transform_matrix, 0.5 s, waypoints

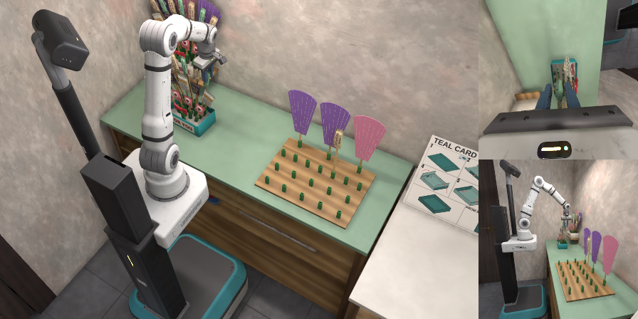R 519 127 311, 1 10 -99, -100 7 -1, 25. Base. Camera -595 -819 1566, 50 37 -78, 54 -84 -5
matrix: -0.074 -0.997 0.013 0.519 -0.992 0.075 0.100 0.127 -0.101 -0.005 -0.995 0.311; gripper: 0.025
base: 0.000 0.000 0.000

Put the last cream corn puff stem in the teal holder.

matrix: -0.074 -0.997 0.013 0.518 -0.992 0.075 0.100 0.110 -0.101 -0.006 -0.995 0.360; gripper: 0.031
base: 0.000 0.000 0.001
